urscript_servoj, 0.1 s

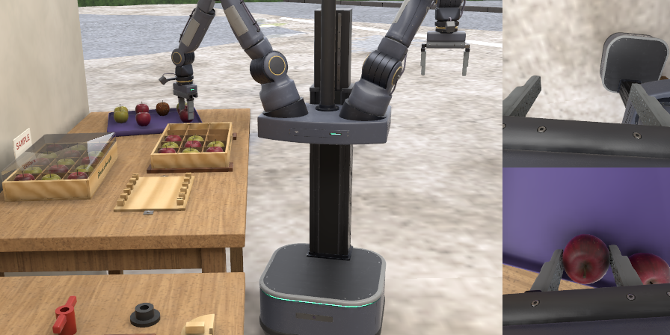R joints 43 12 -52 119 19 35 -67, 62 -530 36, 0 0 -100, -65 -76 0, 54. L joints -17 -20 -31 110 -30 84 -11, 252 400 251, 0 0 -100, 0 -100 0, 110. Torso joints 522. Base. Camera 2260 337 578, -92 -26 -31, -26 96 -3
servoj([0.7506, 0.2155, -0.9114, 2.0769, 0.3328, 0.6050, -1.1626]) # right
rq_move(130) # right
servoj([-0.2909, -0.3560, -0.5413, 1.9198, -0.5258, 1.4609, -0.1887]) # left
rq_move(0) # left
set_torso([0.522])
set_base([0.000, 0.000, 0.0000])

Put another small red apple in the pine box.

servoj([0.6983, 0.1731, -0.9472, 2.0732, 0.2642, 0.6324, -1.0991]) # right
rq_move(144) # right
servoj([-0.2907, -0.3563, -0.5425, 1.9201, -0.5259, 1.4602, -0.1899]) # left
set_base([0.000, 0.000, -0.0006])
